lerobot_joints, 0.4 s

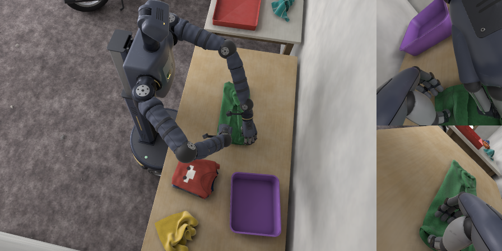R joints 88 43 -129 96 -41 30 96, 447 -144 808, -1 4 -100, -9 100 4, 36, tips 15 21 125, 21 72 125, 4 72 125, -13 73 121, -28 74 110. L joints 90 -11 -145 56 -6 12 125, 581 -134 808, 1 -4 -100, -42 91 -4, 36, tips 15 -22 124, 21 -73 125, 4 -72 125, -12 -73 122, -28 -75 110. Torso joints 719. Base. Camera 469 -887 2382, -13 43 -89, 97 24 -2
{"right_j1.pos": 88.0, "right_j2.pos": 43.1, "right_j3.pos": -128.7, "right_j4.pos": 95.6, "right_j5.pos": -41.4, "right_j6.pos": 29.7, "right_j7.pos": 96.1, "right_grip.pos": 37, "right_thumb_x.pos": 14.9, "right_thumb_y.pos": 21.5, "right_thumb_z.pos": 124.5, "right_index_x.pos": 21.2, "right_index_y.pos": 72.4, "right_index_z.pos": 125.3, "right_middle_x.pos": 4.0, "right_middle_y.pos": 72.2, "right_middle_z.pos": 125.5, "right_ring_x.pos": -12.6, "right_ring_y.pos": 72.7, "right_ring_z.pos": 121.2, "right_little_x.pos": -27.5, "right_little_y.pos": 74.4, "right_little_z.pos": 109.6, "left_j1.pos": 89.8, "left_j2.pos": -11.2, "left_j3.pos": -145.1, "left_j4.pos": 56.4, "left_j5.pos": -6.0, "left_j6.pos": 11.7, "left_j7.pos": 125.0, "left_grip.pos": 37, "left_thumb_x.pos": 14.8, "left_thumb_y.pos": -21.7, "left_thumb_z.pos": 124.4, "left_index_x.pos": 20.8, "left_index_y.pos": -72.6, "left_index_z.pos": 125.1, "left_middle_x.pos": 3.9, "left_middle_y.pos": -72.2, "left_middle_z.pos": 125.3, "left_ring_x.pos": -12.4, "left_ring_y.pos": -72.5, "left_ring_z.pos": 121.6, "left_little_x.pos": -27.9, "left_little_y.pos": -75.1, "left_little_z.pos": 109.6, "t1.pos": 719.2, "forward.pos": 0.0, "left.pos": 0.0, "turn_left.pos": 0.0}

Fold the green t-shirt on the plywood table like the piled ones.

{"right_j1.pos": 86.3, "right_j2.pos": 42.7, "right_j3.pos": -128.2, "right_j4.pos": 94.4, "right_j5.pos": -41.2, "right_j6.pos": 29.3, "right_j7.pos": 94.9, "right_grip.pos": 37, "right_thumb_x.pos": 15.0, "right_thumb_y.pos": 21.3, "right_thumb_z.pos": 124.5, "right_index_x.pos": 21.2, "right_index_y.pos": 72.4, "right_index_z.pos": 125.3, "right_middle_x.pos": 4.0, "right_middle_y.pos": 72.0, "right_middle_z.pos": 125.5, "right_ring_x.pos": -12.6, "right_ring_y.pos": 72.7, "right_ring_z.pos": 121.2, "right_little_x.pos": -27.5, "right_little_y.pos": 74.6, "right_little_z.pos": 109.6, "left_j1.pos": 87.1, "left_j2.pos": -10.4, "left_j3.pos": -142.5, "left_j4.pos": 54.5, "left_j5.pos": -15.6, "left_j6.pos": 12.1, "left_j7.pos": 131.1, "left_grip.pos": 38, "left_thumb_x.pos": 15.0, "left_thumb_y.pos": -21.6, "left_thumb_z.pos": 124.4, "left_index_x.pos": 20.8, "left_index_y.pos": -72.7, "left_index_z.pos": 125.1, "left_middle_x.pos": 4.0, "left_middle_y.pos": -73.1, "left_middle_z.pos": 125.3, "left_ring_x.pos": -12.5, "left_ring_y.pos": -72.5, "left_ring_z.pos": 121.6, "left_little_x.pos": -27.8, "left_little_y.pos": -74.9, "left_little_z.pos": 109.6, "t1.pos": 722.0, "forward.pos": 0.0, "left.pos": 0.0, "turn_left.pos": 0.0}
